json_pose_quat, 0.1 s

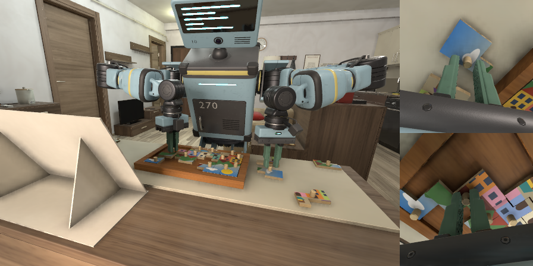R 439 -104 57, -1 -1 -100, -86 51 0, 11. L 440 237 44, 0 0 -100, 30 -95 0, 21. Base. Camera 1049 166 296, -93 -26 -26, -27 96 2
{"right": {"position": [0.439, -0.104, 0.057], "rotation": [0.005, 0.494, -0.870, 0.002], "gripper": 0.011}, "left": {"position": [0.440, 0.237, 0.044], "rotation": [0.002, -0.988, -0.151, -0.001], "gripper": 0.021}, "base": [0.000, 0.000, 0.000]}

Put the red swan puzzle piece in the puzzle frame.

{"right": {"position": [0.439, -0.104, 0.053], "gripper": 0.000}, "left": {"position": [0.440, 0.237, 0.039]}}
